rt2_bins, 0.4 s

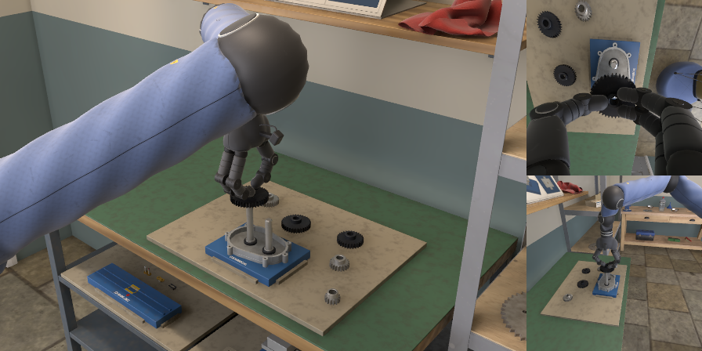R 750 -449 1026, 0 0 -100, -95 30 0, 13, tips 0 -21 159, 15 14 160, -15 16 161. Base. Camera -302 -960 1659, 81 37 -45, 41 -91 -1

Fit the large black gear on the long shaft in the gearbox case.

0 131 129 124 130 129 128 255 128 128 128 128 128 128 128 128 128 128 128 128
